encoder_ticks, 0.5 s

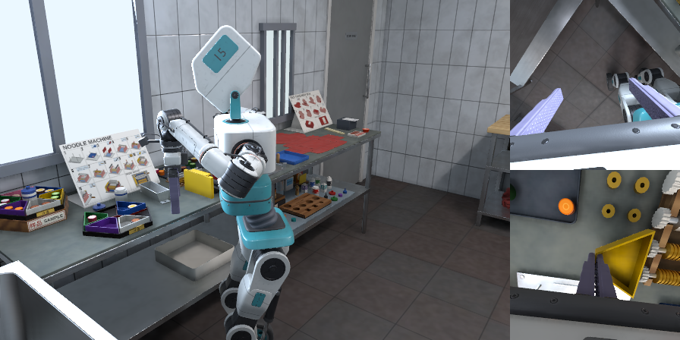R joints 97 122 -90 61 -96 93 -13, 25 -788 934, 0 0 -100, -75 -66 0, 3. L joints 123 76 -89 126 117 -111 55, 300 320 1106, 0 0 -100, 0 -100 0, 128. Torso joints 372. Base. Camera 250 1572 1626, -15 -93 -32, -99 16 0
3146,3441,1021,2738,958,3103,1901,3,3445,2914,1037,3485,3381,784,2679,128,372,0,0,2048

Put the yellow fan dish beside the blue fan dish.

3081,3440,1127,2755,964,3165,1915,4,3445,2915,1037,3485,3380,784,2678,128,373,0,0,2048
